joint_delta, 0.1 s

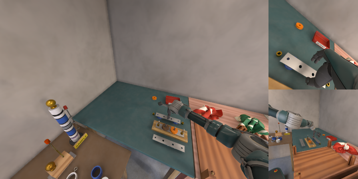R joints 59 51 -73 83 38 -61 67, 641 -306 842, 0 1 -100, 91 -42 0, 54, tips 15 12 125, 24 81 125, 6 81 125, -10 40 61, -22 40 54. Torso joints 714. Base. Camera 142 -6 1453, 82 -1 -57, -2 -100 0

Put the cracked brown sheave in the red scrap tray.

R538526500552530452495502t500499500i500502500m500502500r500500502l501499504 B500500500
